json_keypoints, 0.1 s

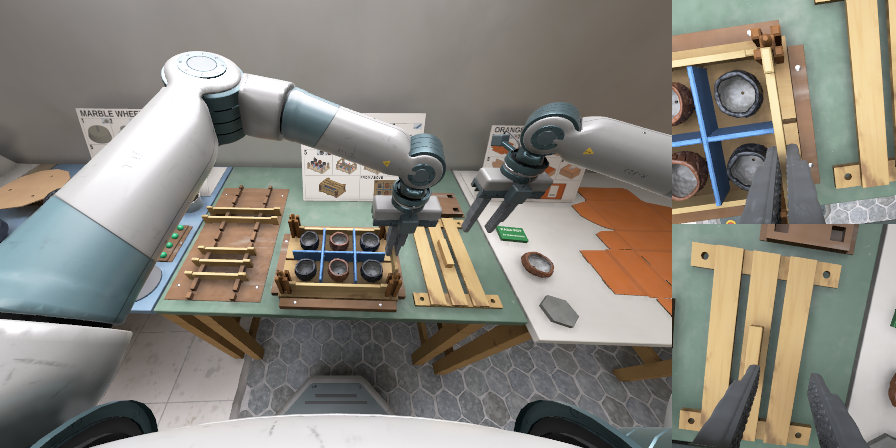R 511 -371 139, 0 0 -100, -3 -100 0, 50. L 457 -144 111, 1 0 -100, -3 -100 0, 7. Base. Head 0 49. Camera 134 -3 581, 66 0 -75, 0 -100 0
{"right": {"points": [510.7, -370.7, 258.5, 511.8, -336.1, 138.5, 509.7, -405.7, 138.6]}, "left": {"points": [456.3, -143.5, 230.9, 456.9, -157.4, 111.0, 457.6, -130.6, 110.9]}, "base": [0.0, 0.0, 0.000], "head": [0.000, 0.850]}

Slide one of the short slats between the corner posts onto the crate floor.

{"right": {"points": [510.5, -371.1, 258.5, 511.7, -336.4, 138.5, 509.6, -406.0, 138.6]}, "left": {"points": [458.4, -143.6, 213.0, 458.1, -154.0, 93.1, 458.6, -134.0, 93.0]}, "base": [-0.1, 0.0, 0.000]}
